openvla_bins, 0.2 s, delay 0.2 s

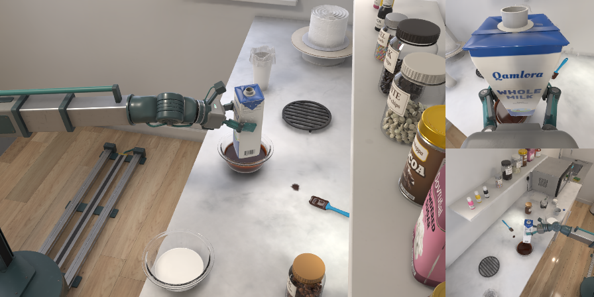R 71 -86 1256, 91 8 40, 23 72 -66, 66. Camera 986, 0 -76 -65

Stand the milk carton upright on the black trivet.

151 108 151 126 127 127 157
